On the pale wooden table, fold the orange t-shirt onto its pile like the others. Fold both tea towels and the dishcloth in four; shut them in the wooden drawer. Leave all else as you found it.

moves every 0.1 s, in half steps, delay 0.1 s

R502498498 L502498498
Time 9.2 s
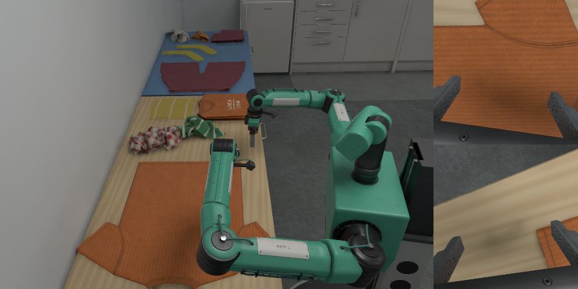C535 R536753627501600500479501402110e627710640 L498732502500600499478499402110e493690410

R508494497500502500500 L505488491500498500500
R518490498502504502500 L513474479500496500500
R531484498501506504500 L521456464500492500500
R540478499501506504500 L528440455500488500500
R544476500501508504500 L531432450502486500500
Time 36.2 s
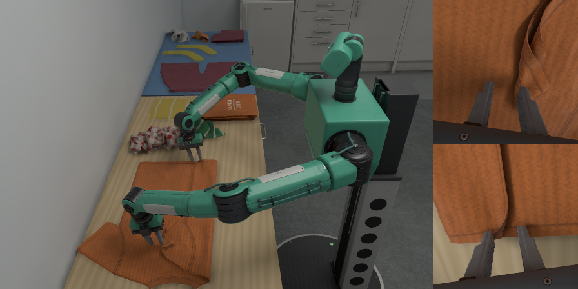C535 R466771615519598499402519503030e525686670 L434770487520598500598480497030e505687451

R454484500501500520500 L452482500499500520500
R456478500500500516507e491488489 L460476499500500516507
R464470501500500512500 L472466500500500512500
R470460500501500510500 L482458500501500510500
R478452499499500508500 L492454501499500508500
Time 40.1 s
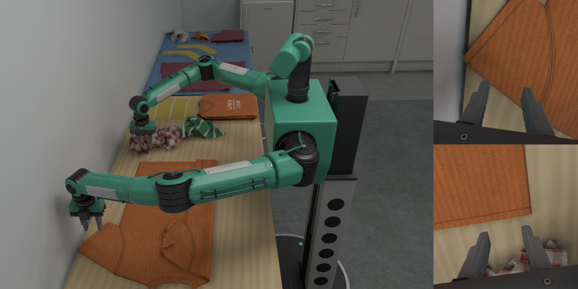C535 R409751616500600500400500502040e482676670 L381751488500600500600500498040e464675450

R496532501 L496530499500500500505
R494548501 L494548501
R492560501 L492560501500500500504
R490568501 L490568499
R490566501e485536476 L490564501
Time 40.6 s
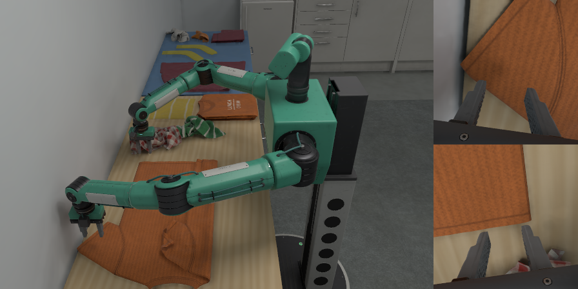C535 R406761616500600500400500502040e481682668 L379762488500600500600500498049e463682454

R492552501500502500500e485526476 L494550501
R496532501 L496532499
R500514502 L500514498
R502502500
hold
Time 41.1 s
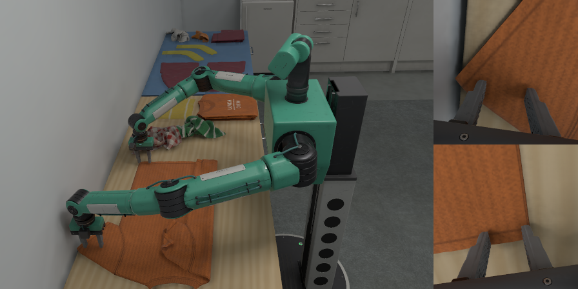C535 R404774617501600500400501503040e479688664 L376774488500600500600500498049e462690460

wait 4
R502496498
hold
hold
hold
R502504498 L502504500
R502512498 L502512500
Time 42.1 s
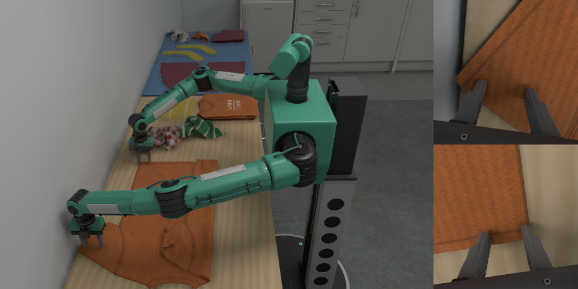C535 R404774617500600500400500503040e479688664 L376774488500600500600500498049e462690460

R502518500 L504518501
R502518500 L504518499
R502514498 L504514499
R502510498 L504510499
L502508498
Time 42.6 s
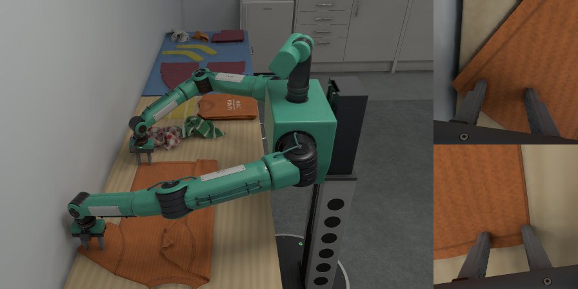C535 R404777617500600500400500503040e478690663 L376777488500600500600500498049e461693462

R502506498
hold
L504506499
hold
hold
R502506498500500502494 L504506499500502500493
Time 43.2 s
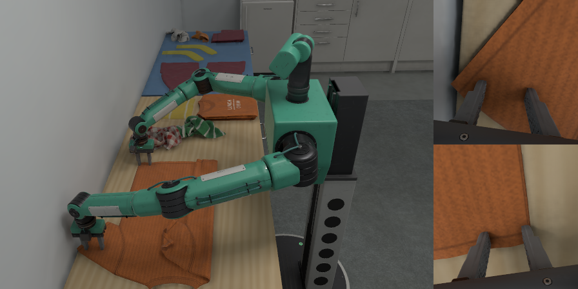C535 R404777617500600500400500503040e478690663 L376777488500600500600500498049e461693462

R506504499 L506506499
R508504501500500500494 L510506499500500500492
R508504499 L512506498
R508504499500500500494 L512504498500500500494
R510504499 L512504498
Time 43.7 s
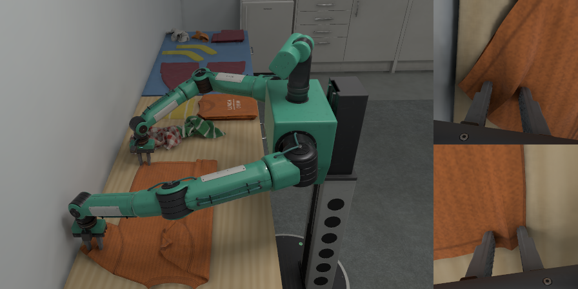C535 R405777616500600501400500503028e479690664 L377777488500600500600500497034e462692461

R510504499498500500494 L512504498500500500492
R512504502 L514504500
R510504501500500500495 L512504500500500500493
R510504501 L512504500
R510506501500500500496 L512504498500500500495
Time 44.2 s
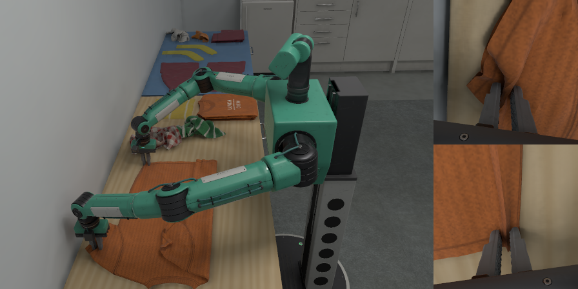C535 R407777616500600500400500502012e480690665 L380777488500600500600500497013e463691457

R512504500 L512504498
R510504499 L512506498500500500495
R508506501 L512504500
hold
R506504501
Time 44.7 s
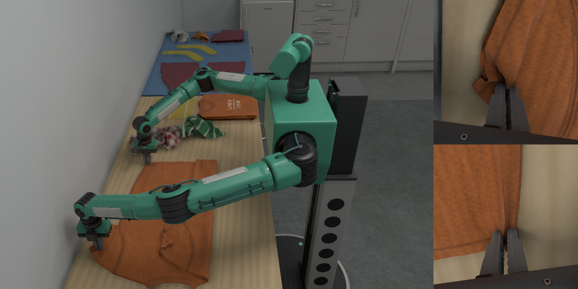C535 R408777616499600500400499502006e480690667 L382777488500600500600500497003e463690454

L506506501
hold
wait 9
R506500501 L508490499
R508492501 L512474500
R512484500 L518454498
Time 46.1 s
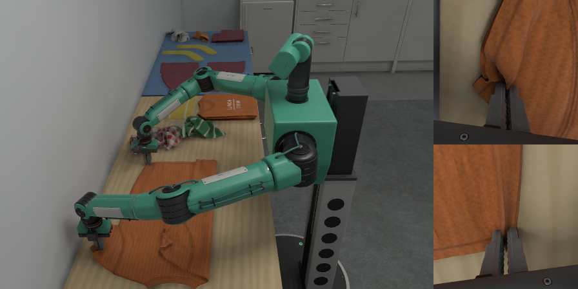C535 R408777616500600500400500502006e481690667 L382777488500600500600500497003e464689453

R514476500 L526440499
R516474500501500504500 L534436498499500504500
R516474500501500506500 L536442499499500506500
R518478500501500508500 L540448499501500508500
R518480500499500508500 L545452498501500508500
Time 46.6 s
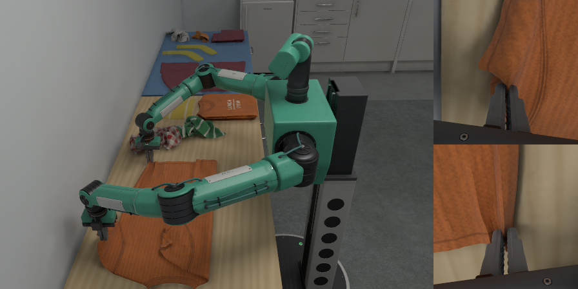C535 R412772616498600500400497502006e483687670 L389763488497600500600503497003e467679442

R522482499499500508500 L551456496501500510500
R522480501501500510500 L555460499501500510500
R524484499501500510500e514486516 L557466499501500510500e529470459
R526486499501502510500 L559470500501500510500
R526488499501502510500 L561474498501500510500
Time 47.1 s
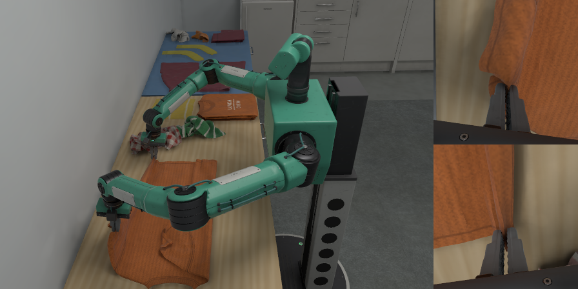C535 R417767616489599500401489502006e488683677 L402752487488599500599512497003e476669428

R526490501501500510500 L563480498501500510500
R526492499501500510500 L563486498501500510500
R528494500501500510500 L565492498501500510500
R528496500501500510500 L565498498501500510500
R528498502501500510500 L565502496499500510500e530498470
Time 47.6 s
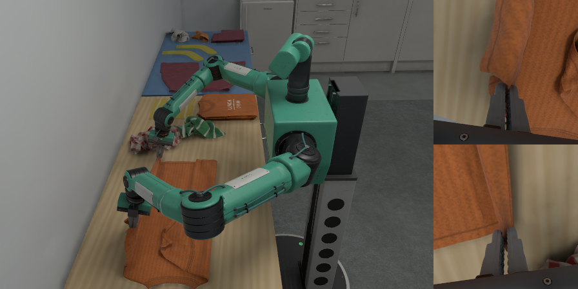C535 R424765616479598501402479503006e493682682 L419747487478597501597522497003e486665416

R528502500501500510500 L565506498499500510500e528498473
R526502501501500510500 L563510498501500510500e525506477
R526506501501500510500 L561520498500500512500e525514475
R524508501501500510500 L557526497500500512500e521518480
R524512499501500510500 L555534499501500510500
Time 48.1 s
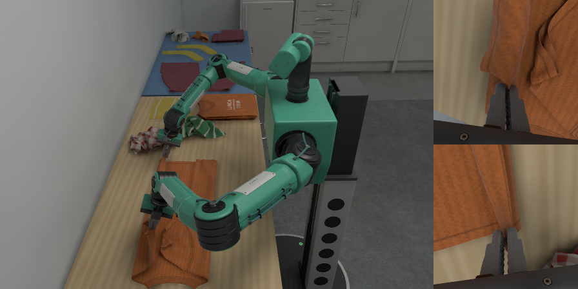C535 R431766616470595501405470503006e499682687 L435750486468595501595532497003e495666408

R522512499500500512500 L551536498500500512500
R520514501500500512500 L547542498500500512500
R518516500500500512500 L542548499500500512500
R514518500500500512500 L534554498500498512500
R512520502500500512500 L529556498500500512500e498536500
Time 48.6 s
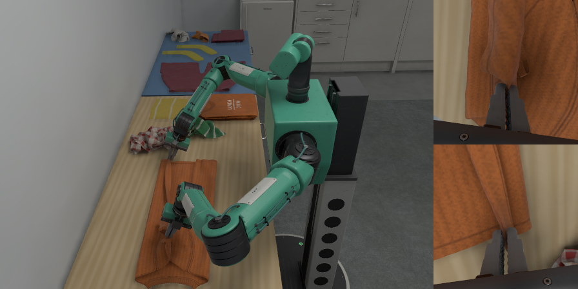C535 R436770616460592502408460502006e503686690 L448761486458591501591542497003e499674404

R510516501501500508500e509522505 L520544499501500510500
R506510501499500506500e510526503 L510530501499500508500
R504504501 L506516501
L502504500500500502500
hold
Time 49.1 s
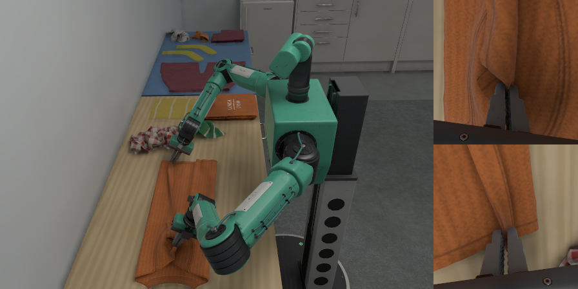C535 R438774616454589501411454502006e505691691 L453771486451587501587549497003e498681404

hold
R502496500501500496509 L502498498501500494512
R504494501501500490524 L502496498499500490527
R504490501500500486500 L502494500500500488500
R504492499500500488500 L504496502500500488500
